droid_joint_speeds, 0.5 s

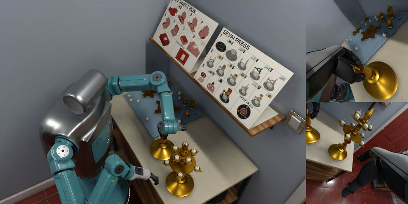R joints 67 45 -30 129 66 -103 34, 461 -194 248, 0 0 -100, 90 43 0, 96, tips 15 -12 123, 21 106 124, 4 106 125. L joints 114 19 -112 90 113 -109 -164, 450 170 152, 0 0 -100, 64 -77 0, 30, tips 15 -24 124, 24 -69 125, 6 -69 125. Torso joints 245. Base. Camera 697 -719 1347, -23 67 -71, 95 32 -1

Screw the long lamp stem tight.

[0.00, 0.00, 0.00, 0.00, 0.00, 0.00, 0.00, 0.00, 0.000, 0.000, 0.000, 0.000, 0.000, 0.000, 0.000, 0.000, 0.000, -0.05, 0.30, -0.01, -0.27, 0.69, 0.43, 1.33, 0.64, 0.000, 0.015, 0.002, 0.000, -0.010, 0.002, 0.000, -0.009, 0.002, 0.000, 0.000, 0.000, 0.000]
